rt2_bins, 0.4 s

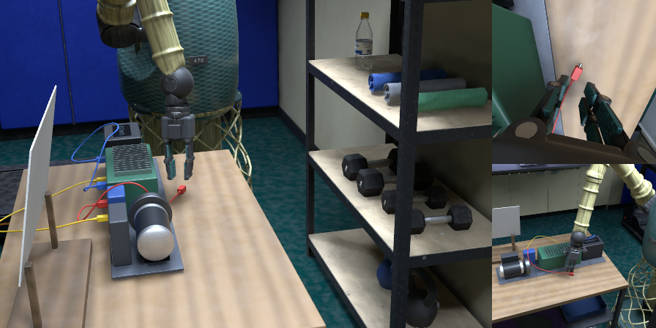R 651 -171 867, 15 -6 -99, 41 91 0, 31. Base. Camera 2350 -499 1530, -90 27 -35, 30 95 -3

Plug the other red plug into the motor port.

0 130 126 96 128 129 128 185 128 128 128
